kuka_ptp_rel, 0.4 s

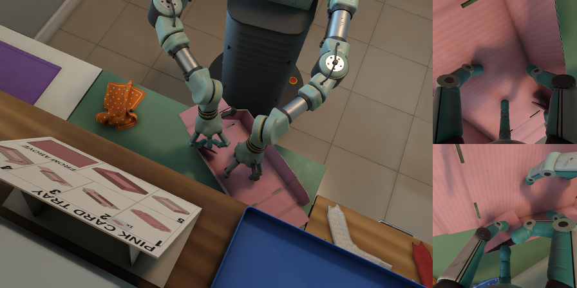R joints 98 16 -110 69 -105 71 -161, 662 -67 52, 29 13 -95, 92 24 31, 10, tips 0 0 147, 17 10 108, -17 10 108. L joints 85 7 -88 43 -117 82 -27, 705 47 26, 24 -20 -95, 74 -60 31, 88, tips 0 50 147, 44 -25 147, -48 -28 146. Torso joints 252. Base. Camera 1122 56 1191, -38 -8 -92, -28 96 3

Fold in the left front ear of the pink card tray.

R: PTP_REL {A1 3.17, A2 3.38, A3 -0.60, A4 9.80, A5 -1.81, A6 1.05, A7 5.98}
L: GRIP(98.8)
L: SET_middle({middle_x 2.9, middle_y 1.8, middle_z 1.1})
